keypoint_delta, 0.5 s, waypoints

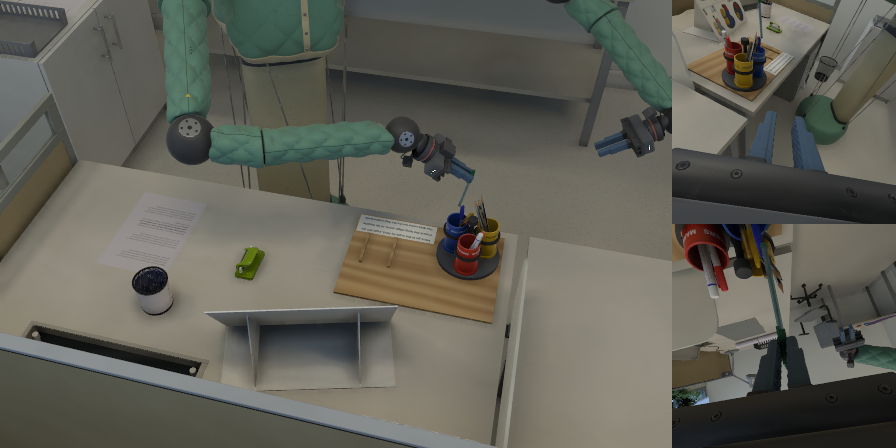R 297 1237 1337, 81 58 -8, 15 -8 98, 8. L 675 1279 1475, -91 40 -7, -7 0 100, 19. Base. Camera 1519, -2 72 69, 100 3 0

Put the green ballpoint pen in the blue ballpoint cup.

R500528505506494509502499493 L499499499 B500500500
